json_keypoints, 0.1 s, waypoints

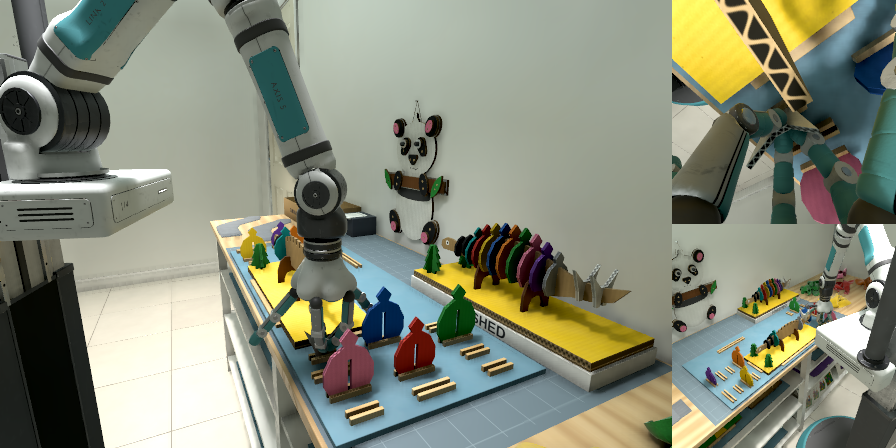R 482 -122 45, 0 0 -100, 29 -96 0, 2, tips 0 -10 146, 109 -35 132, 6 7 147, -6 7 147, -109 -35 133. Base. Camera 435 -670 371, 12 97 -22, 99 -13 -1
{"arm": {"points": [481.3, -122.7, 164.6, 478.6, -111.4, 44.6, 485.0, -132.9, 44.6], "thumb": [0.0, -9.5, 145.9], "index": [108.9, -35.3, 132.3], "middle": [6.1, 7.1, 146.6], "ring": [-5.5, 7.0, 146.7], "little": [-108.8, -35.4, 132.9]}, "base": [0.0, 0.0, 0.000]}

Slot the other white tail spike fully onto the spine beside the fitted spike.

{"arm": {"points": [482.2, -122.3, 164.5, 477.6, -108.9, 44.5, 485.7, -136.1, 44.5], "thumb": [0.0, 11.5, 130.5], "index": [102.9, -33.3, 137.3], "middle": [-7.0, -9.8, 132.4], "ring": [7.5, -11.0, 131.7], "little": [-101.9, -33.4, 137.9]}, "base": [-0.2, 0.0, 0.000]}
